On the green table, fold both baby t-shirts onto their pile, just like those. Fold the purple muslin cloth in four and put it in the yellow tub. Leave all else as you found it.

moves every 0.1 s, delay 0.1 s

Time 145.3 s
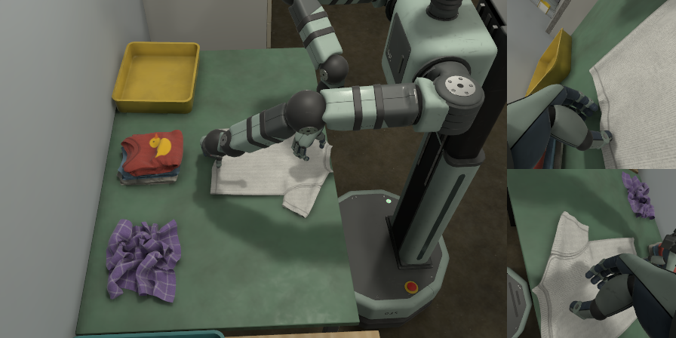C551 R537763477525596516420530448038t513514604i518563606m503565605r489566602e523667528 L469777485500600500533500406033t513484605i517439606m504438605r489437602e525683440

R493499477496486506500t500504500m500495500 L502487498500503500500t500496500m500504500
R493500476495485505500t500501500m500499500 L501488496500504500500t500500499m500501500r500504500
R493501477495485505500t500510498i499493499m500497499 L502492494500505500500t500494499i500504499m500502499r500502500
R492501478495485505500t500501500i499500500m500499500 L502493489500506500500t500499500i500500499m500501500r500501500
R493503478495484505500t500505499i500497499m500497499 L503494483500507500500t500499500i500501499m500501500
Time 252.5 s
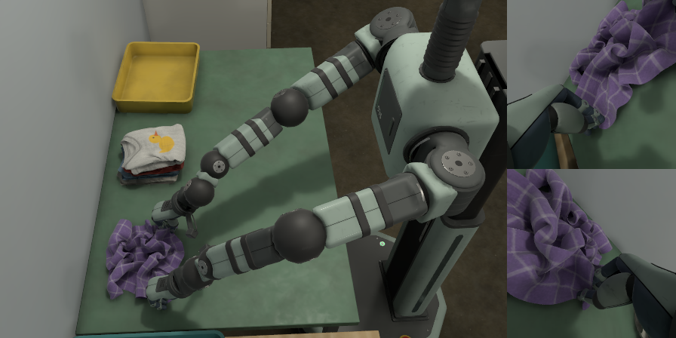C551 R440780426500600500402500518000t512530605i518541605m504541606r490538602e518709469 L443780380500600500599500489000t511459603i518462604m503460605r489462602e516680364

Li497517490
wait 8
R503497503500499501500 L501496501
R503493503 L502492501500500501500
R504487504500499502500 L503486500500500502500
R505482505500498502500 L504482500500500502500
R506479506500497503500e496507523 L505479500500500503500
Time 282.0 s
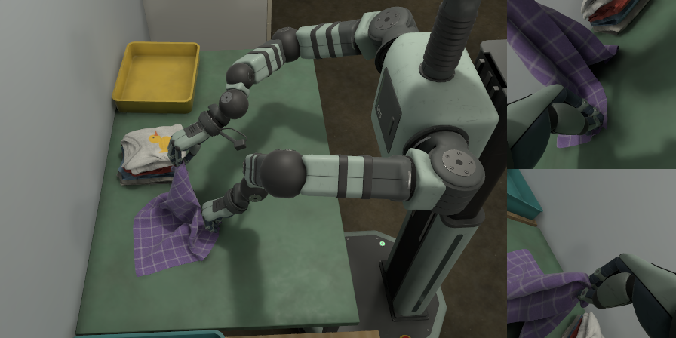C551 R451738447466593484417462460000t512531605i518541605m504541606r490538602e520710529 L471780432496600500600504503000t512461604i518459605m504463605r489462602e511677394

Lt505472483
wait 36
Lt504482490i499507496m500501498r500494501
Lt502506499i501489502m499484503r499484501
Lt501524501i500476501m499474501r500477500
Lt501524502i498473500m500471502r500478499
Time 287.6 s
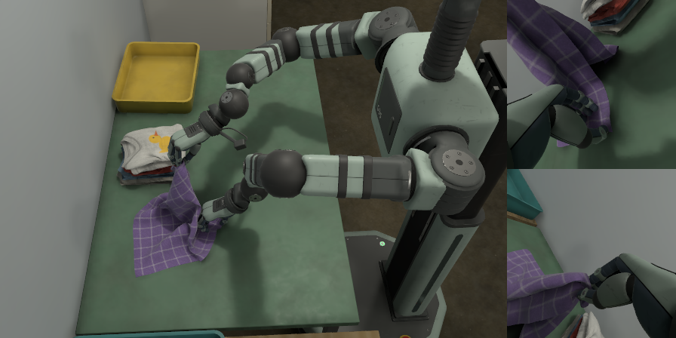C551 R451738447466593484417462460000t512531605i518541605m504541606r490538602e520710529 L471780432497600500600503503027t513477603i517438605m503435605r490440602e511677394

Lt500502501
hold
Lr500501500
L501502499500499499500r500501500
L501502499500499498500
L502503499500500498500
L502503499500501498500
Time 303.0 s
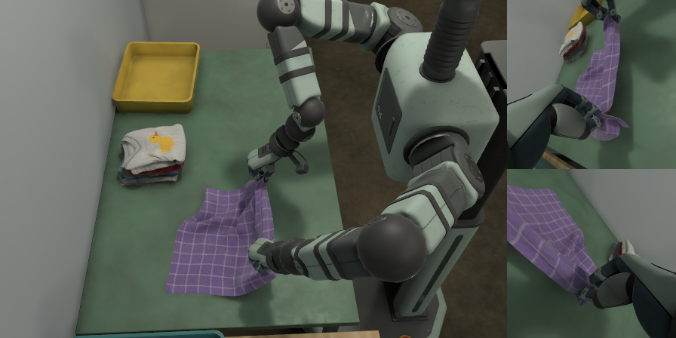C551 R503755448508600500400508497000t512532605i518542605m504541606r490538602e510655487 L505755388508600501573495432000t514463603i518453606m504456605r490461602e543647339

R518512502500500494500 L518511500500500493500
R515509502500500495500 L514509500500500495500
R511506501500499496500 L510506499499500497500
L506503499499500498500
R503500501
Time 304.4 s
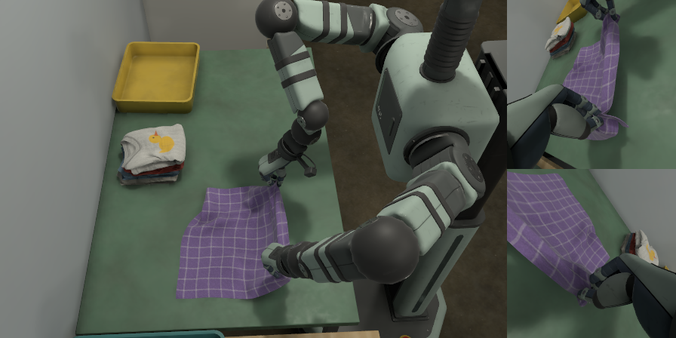C551 R510759448517599500402517497000t512532605i518542605m504541606r490538602e509658486 L513759389517598501572488432000t514463603i518453606m504456605r490461602e541649340

R493482501 L492482499
R490478500500500501500e503487514 L489479499500500501500i498521490e509487502
R488476501 L487476499500500502500e510487502
R487475500500499502500 L486475499499500502500e509485504
R486475500500499502500 L486476499
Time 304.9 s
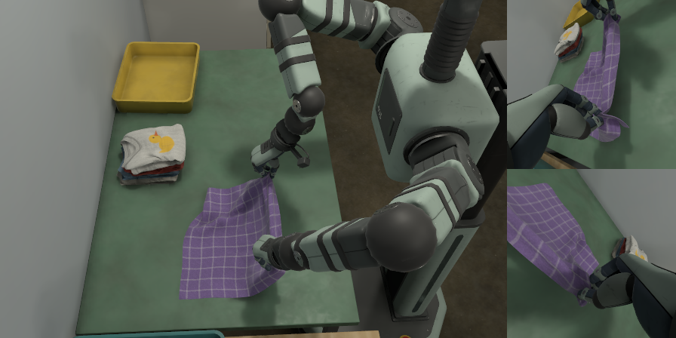C551 R505749448516599500401516497000t512532605i518542605m504541606r490538602e511652492 L507749388516599501572490432000t514463603i519453606m504456604r490461602e546642341

R485476501500499502500 L485477499499500502500
R485477501 L484477499
R484478500500500502500 L483478499500500502500
R483478500500500503500 L483478499499500502500
R483479500500499503500 L482479499499500503500
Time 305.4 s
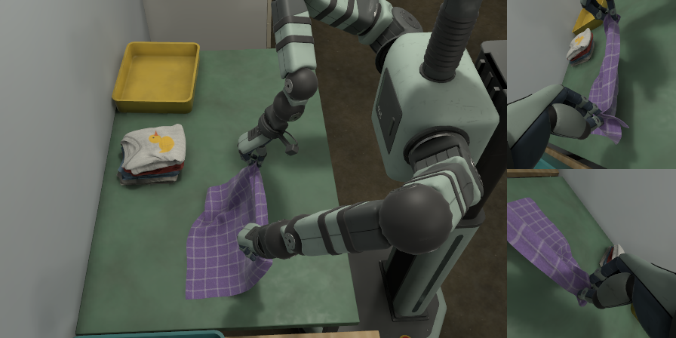C551 R495737448512599501401512497000t512532605i518542605m504541606r490538602e515643498 L498737388512599501572492432000t514463603i519453606m504456604r490461602e550634344

R482479501500499503500 L481479499499500503500
R481479501500499504500 L481480499500500504500
R481479501500500504500 L480480499500500504500
R480480501500500504500 L479480499499500504500
R479481501500499504500 L479481499499500504500
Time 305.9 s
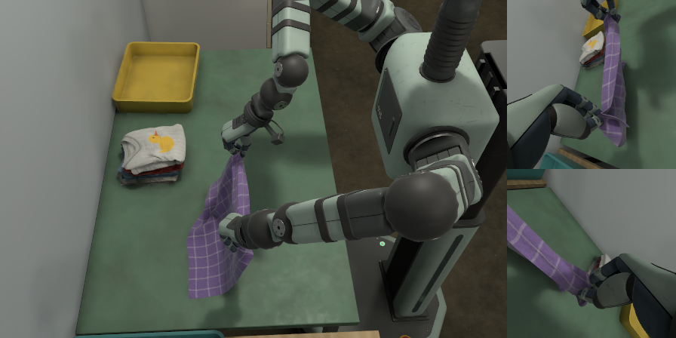C551 R486727448507600500400507497000t512532605i518542605m504541606r490538602e517639500 L488727388507600501573496431000t514463603i519453606m504456604r490461602e551632346

R481484501500499504500e500500506 L481484499499499504500
R483485501500500504500 L483486499500499504500
R487489502500500503500 L486489499500500503500
R491492502500499502500 L491492499
R495495502500499502500 L495496499499500501500
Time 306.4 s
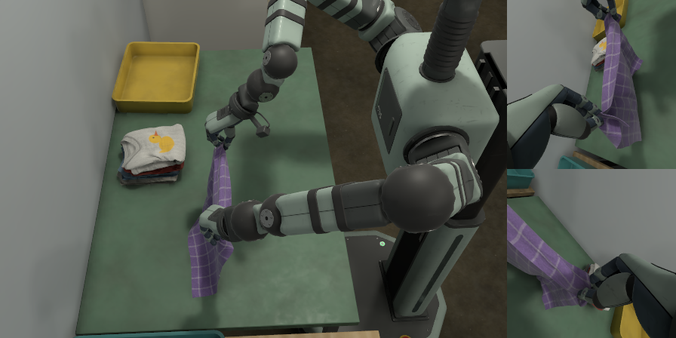C551 R477721447501600500400501497000t512532605i518542605m504541606r490538602e518638502 L479721387501600501573500432000t514463603i519453606m504456604r490461602e550630348

L499498499
hold
hold
hold
hold
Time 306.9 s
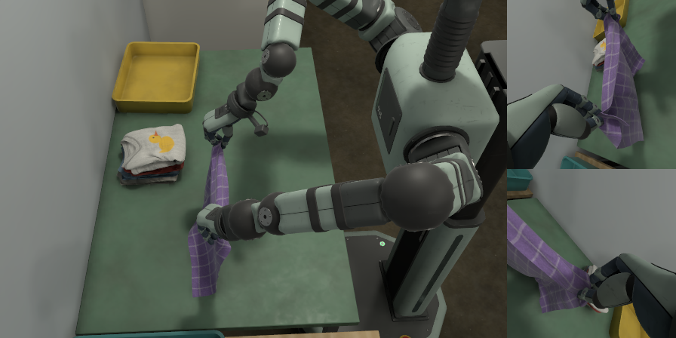C551 R476720447500600500400500497000t512532605i518542605m504541606r490538602e518637502 L478720387500600500573500432000t514463603i519453606m504456604r490461602e550630349

hold
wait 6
R499499501 L499499499 B499500500
R498499501 L497499499 B497500500
R496499502 L495499499 B495500500
R494498502 L494499499 B493500500
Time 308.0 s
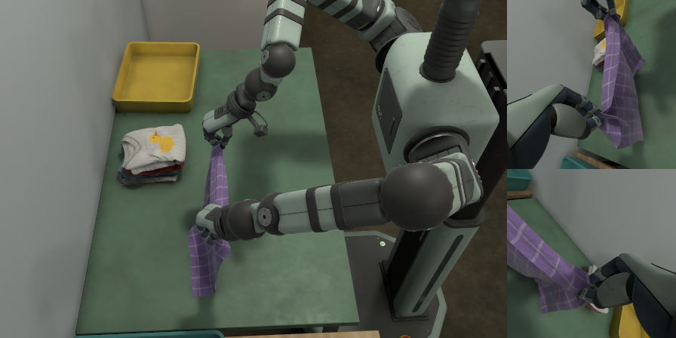C551 R476720447500600500400500497000t512532605i518542605m504541606r490538602e519638502 L478720387500600500573500432000t514463603i519453606m504456604r490461602e550630349

R492498501 L492499499 B491500500
R490499501 L490499499 B489500500
R489499502 L488499499 B488500500
R487499502500500500500 L487499499 B486500500
R486499501 L486499499 B485500500
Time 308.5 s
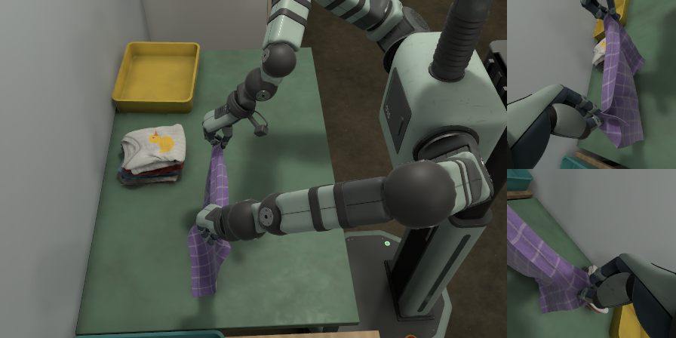C551 R476720447500600500400500497000t512532605i518542605m504541606r490538602e523639502 L478720387500600500573500432000t514463603i519453606m504456604r490461602e551631351

R485499501 L485499499 B484500500
R485499502 L485499499 B484500500
R484499502 L484499499 B484500500
R484499501 L484499499 B484500500
R484499501 L484499499 B485500500
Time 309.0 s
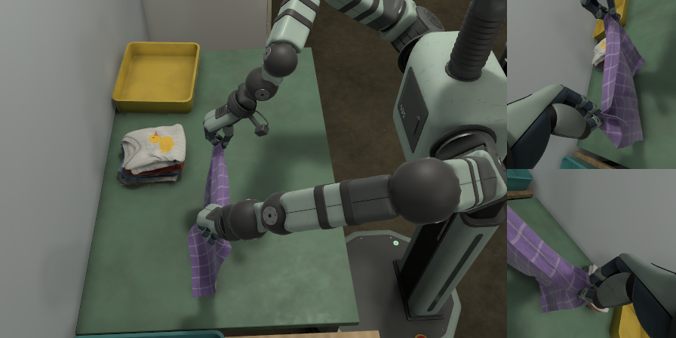C551 R476720447500600500400500497000t512532605i518542605m504541606r490538602e530641501 L478720387500600500573500432000t514463603i519453606m504456604r490461602e554634354

R486499502 L486499499 B485500500
R487499502 L487499499 B486500500
R488499502 L488499499 B487500500
R489499502 L489499499 B489500500
R490499502 L491499499 B491500500
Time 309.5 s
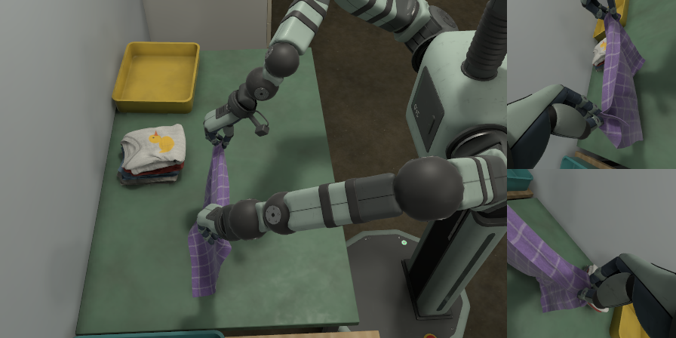C551 R477720447500600500400500497000t512532605i518542605m504541606r490538602e536643499 L479720387500600500573500432000t514463603i519453606m504456604r490461602e557637357

R492499502 L493500499 B493500500
R494499502 L494499500 B494500500
R497499502 L496499500
R499499502 B498500500
hold
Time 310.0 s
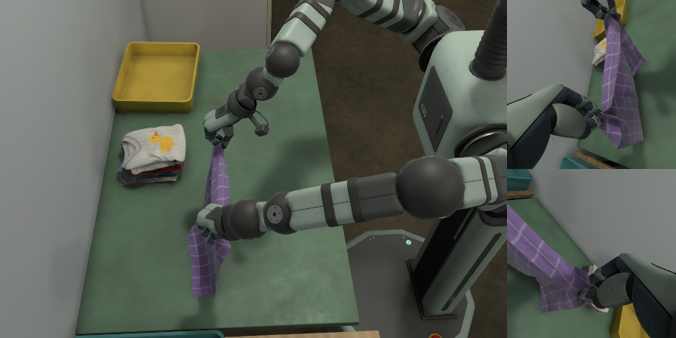C551 R477720447500600500400500497000t512532605i518542605m504541606r490538602e540644498 L478720387500600500573500432000t514463603i519453606m504456604r490461602e558639358

hold
hold
R501499501500500500500 L501499501
hold
R503499502 L503499501
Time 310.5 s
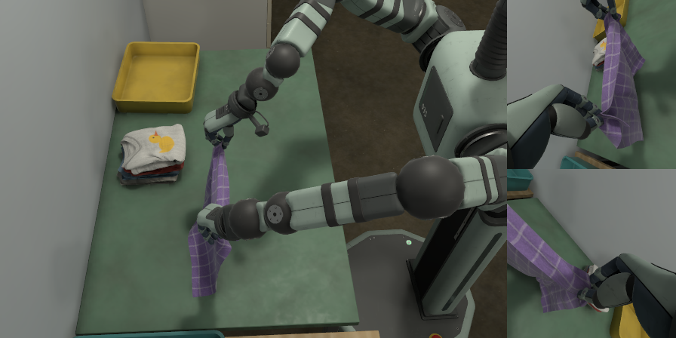C551 R477720447500600500400500497000t512532605i518542605m504541606r490538602e540644498 L478720387500600500573500432000t514463603i519453606m504456604r490461602e559639358

R507499502 L507499501
R511500503 L513499500
R516501503 L519500500
R521502503 L523501501
R525504503 L527502500
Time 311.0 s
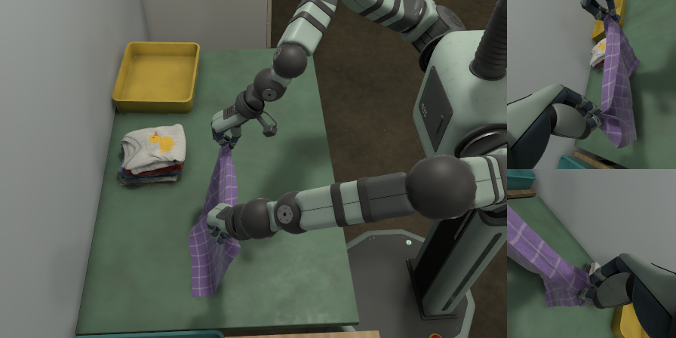C551 R482721447500600500400500497000t512532605i518542605m504541606r490538602e540643499 L484721388500600500573500432000t514463603i519453606m504456604r490461602e561636357

R526505503500499500500 L529504500
R525506503 L529505500
R525508503500499499500 L528507501500499498500
R524510503500500497500 L527509500500499497500
R522511502501500496500 L525510500500500496500
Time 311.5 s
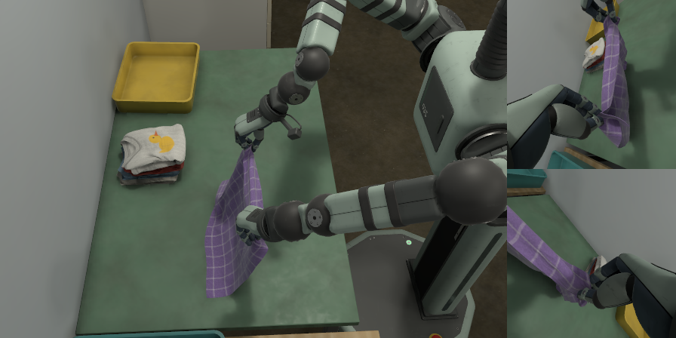C551 R496725448502600500400502497000t512532605i518542605m504541606r490538602e542641502 L500724388502600501573499432000t514463603i519453606m504456604r490461602e570632352

R520512502501500496500 L523511500499500495500
R517510502500499496500 L519510500499500496500
R512507502500499497500 L514507500500500497500
R507505502500500498500 L509504500500500498500
R504502502 L505502500
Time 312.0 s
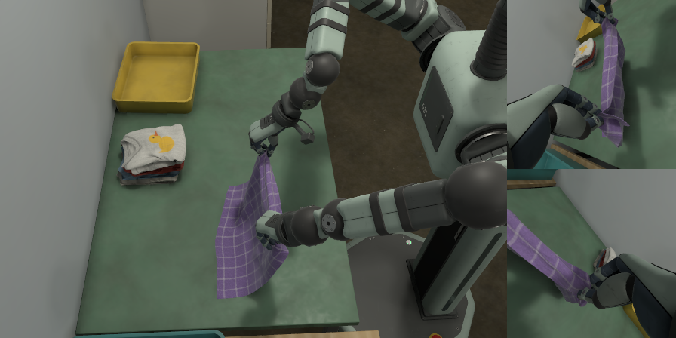C551 R503730448508600500400508497000t512532605i518542605m504541606r490538602e541641502 L509728389508600501573495432000t514463603i519453606m504456604r490461602e572632350

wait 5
R500499501
hold
hold
R503501501 L503501499
R506503502500499500500 L506504499499500499500
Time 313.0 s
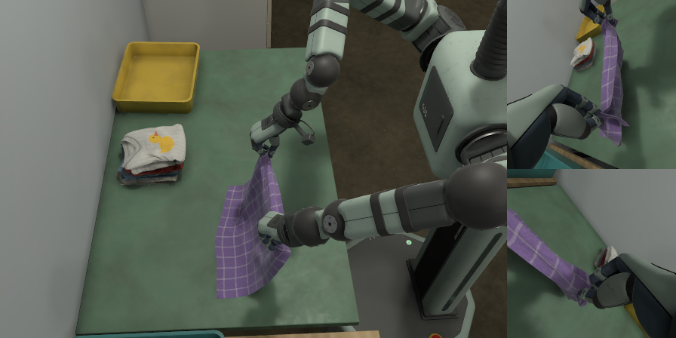C551 R504730448509600500400509497000t512532605i518542605m504541606r490538602e541642502 L509729389508600501573495432000t514463603i519453606m504456604r490461602e572632350

R509507502500499499500 L510507500
R512510502 L514510500499500499500
R515513502500500499500e495509499 L518513500500500499500
R517514502500500499500e495509498 L520515500500500498500
R518516502501499498500e495510497 L522517500
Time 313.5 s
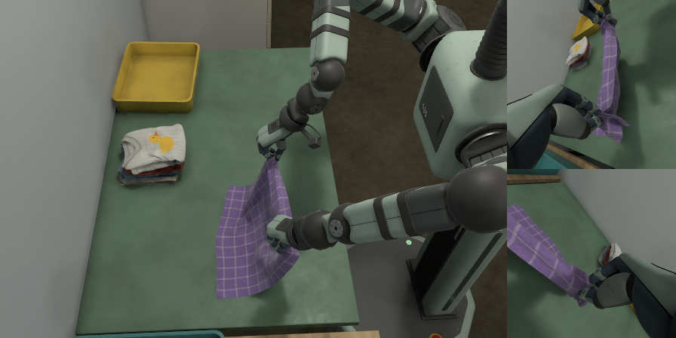C551 R509735449510599500401510497000t512532605i518542605m504541606r490538602e540643501 L515733389510600501573493432000t514463603i519453606m504456604r490461602e572633349

R518516502 L522517500499500498500
R519516502500500498500 L521517500499500498500
R519516502500500498500 L521517500500500498500
R518517502 L521517500500500498500m500508496
R518516502500499498500 L521518499499500498500e497511492
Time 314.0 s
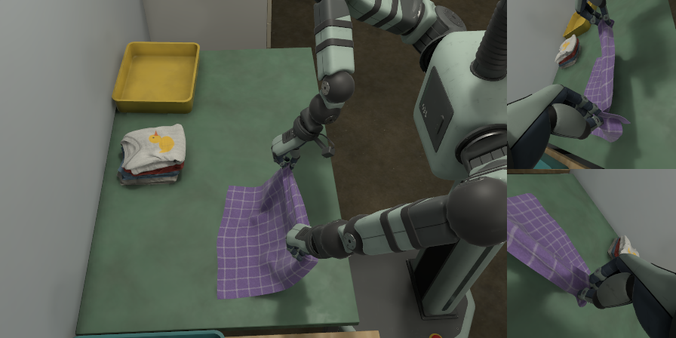C551 R519743449514599500401514497000t512532605i518542605m504541606r490538602e538647498 L526742389513599501573491432000t514462603i519453606m504456604r490461602e572636346

R518516502500499498500 L521518500499500498500
R518517502500499498500 L521518500500500498500
R518517502500500498500 L521518500500500497500
R518516502500500498500 L520518499499500497500t503475486
R517515502501499498500 L519517500499500498500
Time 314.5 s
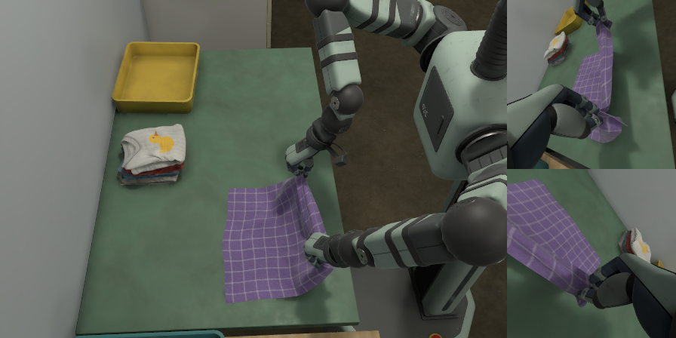C551 R529753449518598500402518497000t512532605i518542605m504541606r490538602e536653493 L538752390518598501572488432000t514461602i519452606m503457605r490461602e570643342

R515513502501499498500 L516515500499500498500
R511511502 L513511500
R508508502500500499500 L510508499500500499500
R505504502 L506505499500500499500r500501500
hold
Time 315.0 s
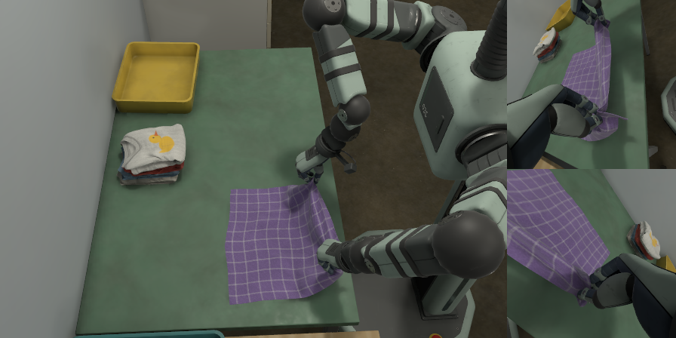C551 R535759450520598501402520497000t512532605i518542605m504541606r490538602e535657490 L544758390520598501572486432000t514460602i519452606m503456605r490461602e569647340

R501500501500499500500
hold
hold
hold
hold
R498498502 L497498499499500501500
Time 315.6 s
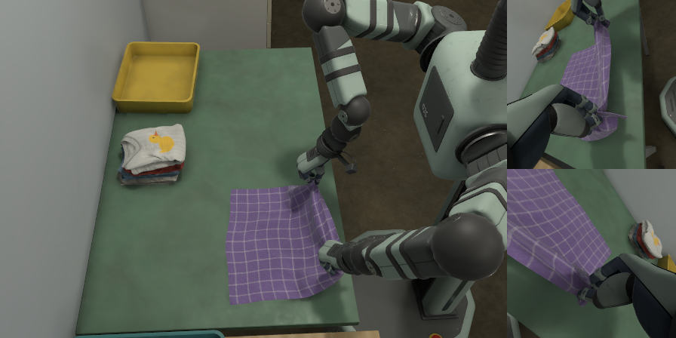C551 R535759450521598501402521497000t512532605i518542605m504541606r490538602e535657490 L545759390521598501572486432000t514460602i519451606m503456605r490462602e569647340

R496497502500500502500 L494496499499500502500
R492496501500500503500e499502504 L489494499499499503500
R490496501500499504500 L485493498499499503500
R488497501500499504500 L481493498499499504500
R486497501500499505500 L478493499499499504500
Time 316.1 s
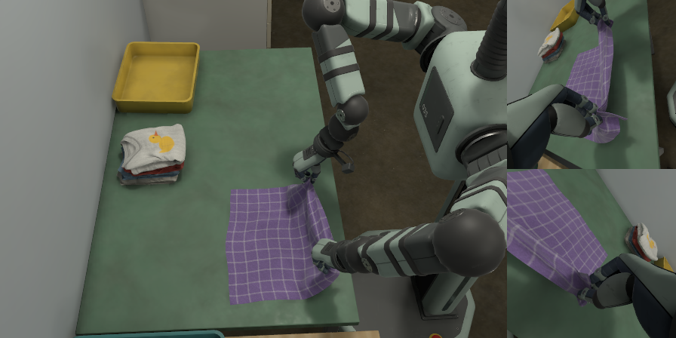C551 R531758450516599501401516497000t512532605i518542605m504541606r490538602e535657491 L538756390516599501573489433000t514460602i519452606m503456605r490462602e569646341

R484497501500500505500 L477493499499498505500
R484498501500500505500 L478494499499498505500
R484498501500499504500 L478496499500498504500
R484499501500499504500 L477498499500498504500
R483499501500500504500 L477499499499497504500
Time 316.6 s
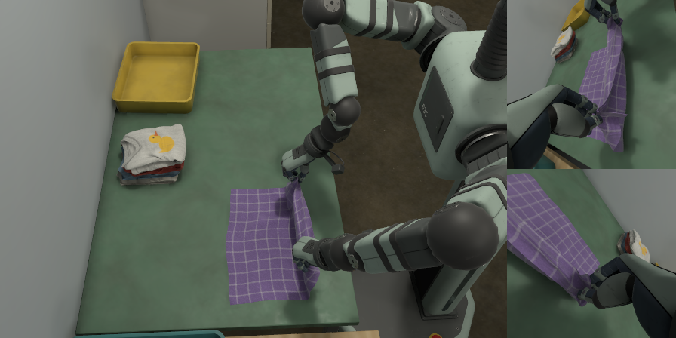C551 R523757449509600501400509497000t512532605i518542605m504541606r490538602e535657491 L527754389509600501576494435000t514460602i519452606m503456605r490462602e567645343

R483501501500500504500 L477500499499497504500
R483503501500499504500 L477502499499497504500
R483505501500499504500 L476504499499496504500
R483506501500500504500 L476506498499496504500
R483507501500500503500 L477507499499496503500
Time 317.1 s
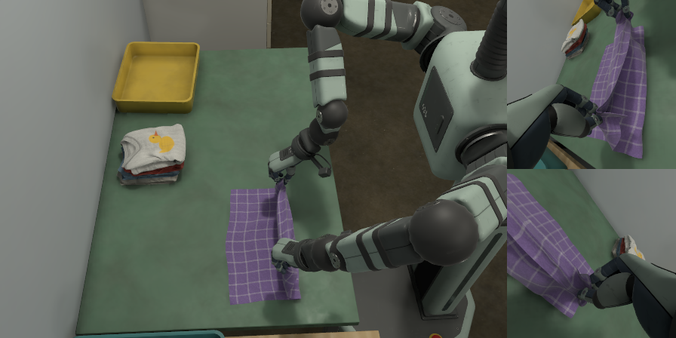C551 R514759449503600500400503497000t512532605i518542605m504541606r490538602e534659492 L515755389503600500580498440000t514460602i519452606m503456605r490462602e562648346

R484508500500499502500 L479508499500496502500
R484508501 L480509499500496502500
R485509501 L480511499500496501500
R486511501 L481512499499497501500
R486513501 L482514499499497500500
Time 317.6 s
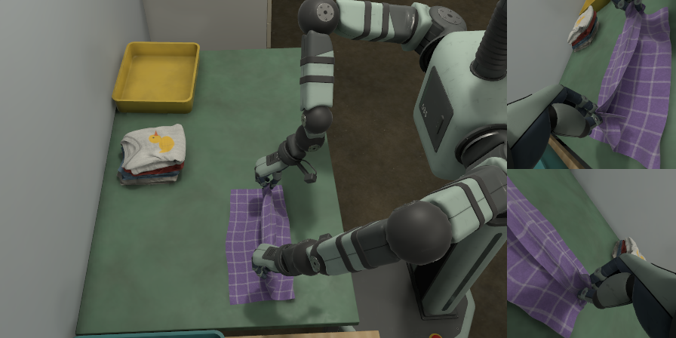C551 R505764449500600500400500497000t512532605i518542605m504541606r490538602e533663493 L504761388500600501584500445000t514460602i519452606m503456605r490462602e556653349

R487513501 L483516499500496500500
R488513501e497515503 L485517499e489520505
R491512501 L488515499500497501500i496523489e491519504
R493509502 L491512499e493514504
R496506502 L494508500e494510505
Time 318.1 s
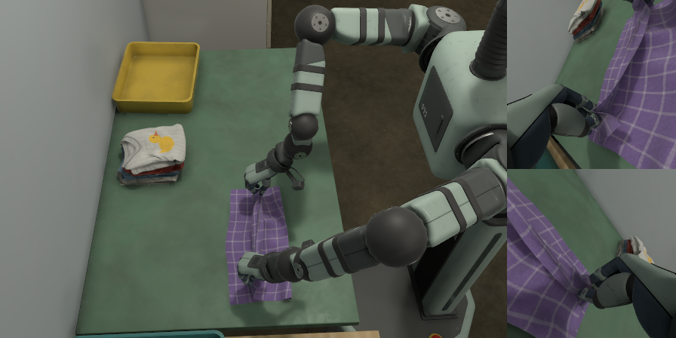C551 R499771448501600500400501497000t512532605i518542605m504541606r490538602e532669493 L496769388500600501586500449000t513459602i520451606m504460603r490462602e550662352

R498503501 L497503500499499500500e496505504
Le498503502
hold
L501500499
R500500502 L500501499
R495503502 L497504499500498500500
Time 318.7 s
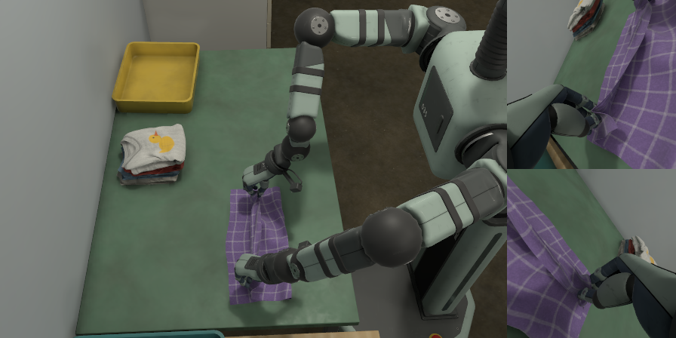C551 R498772448500600500400500496000t512532605i518542605m504541606r490538602e531670493 L495771388500600500587500450000t513458602i520452606m504460603r490462602e549664353

R490506502 L495507500500497500500
R489507501 L494509500499496500500
R490507502 L493508499499496501500
R492507502 L494507499500495501500
R494506502 L495506500500495500500
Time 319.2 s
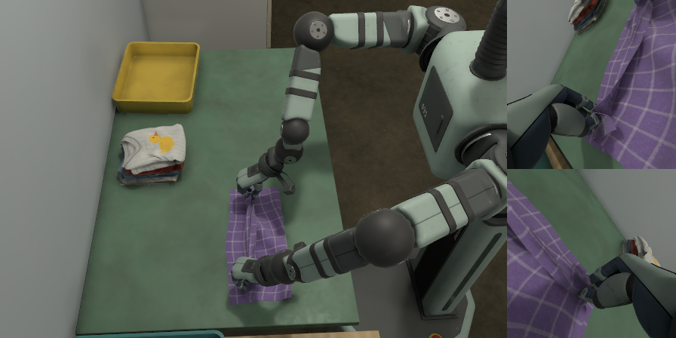C551 R493775448500600500400500496000t512532605i518542605m504541606r490538602e531674492 L492775388500600500589500455000t513458602i520452606m504460603r490462602e547668355

R495506502 L496506499500496500500
R496506503 L496505499500496500500
R498505503 L498504499
R501503502 L500503499499499500500
R504502502 L500502499
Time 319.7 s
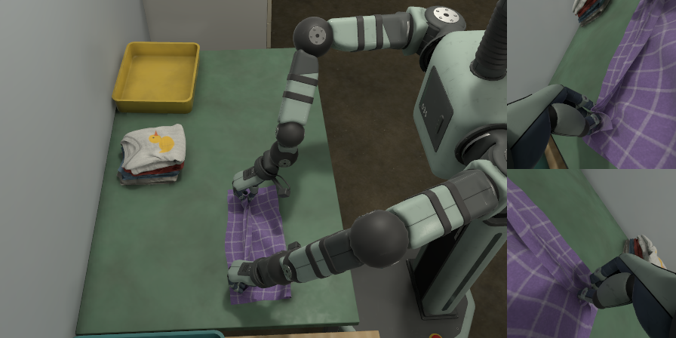C551 R491778449500600500400500496000t512532605i518542605m504541606r490538602e531676491 L490778388500600501592500461000t513458601i520452606m504460603r490462602e546670356

R507502503 L501502500
R510502503
R512501503 L501501499
R509501502
hold
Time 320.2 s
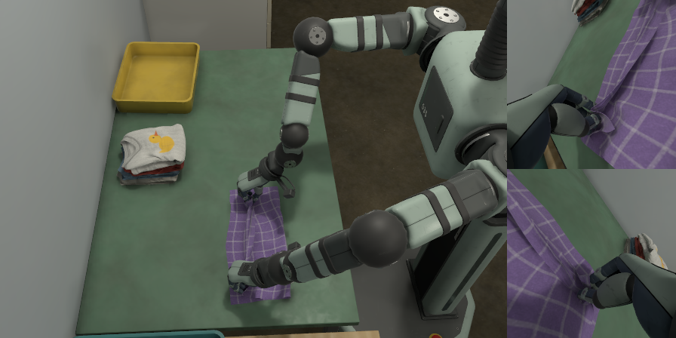C551 R495778449500600500400500496000t512532605i518542605m504541606r490538602e531676491 L490778388500600500592500461000t513458601i520452606m504460603r490462602e546671357

hold
hold
R499501503t504529485i497483491m500492495r500502501 L499501499t503483490i496519492m500502499r499498500
R498501503t502512494i499500499m499505499r499510501 L498501499t501500498i497506497m500492501r499490501
R498501502t500490499i500517501m499521501r499524502 L498500498t500521503i499488500m500482503r498475502
R498501502t499481500i500521500m500522500r500522500 L498500498t501528504i499486500m499477503r499477500
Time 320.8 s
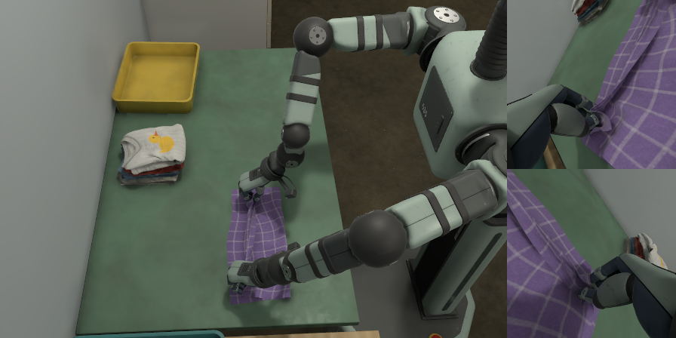C551 R495779449500600500400500496000t514534604i518545606m503544605r489543603e531676491 L490778388500600500592500461000t512459601i519451606m503458603r489456603e546671357

R497500501t498476501i499520498m501518499r501514499 L497500499t500530503i498483498m500480502r501484499
R497499500t499485501i499511499m501509499r501507498 L498499502t500516501i499490499m500489500r502493498
R498498500t500495500r500504499 L498498502t500505500i499496499
R498499500m500501500 L497499501m500499500
R497499500i500499500r500502500 L497499501i500501500r500499500
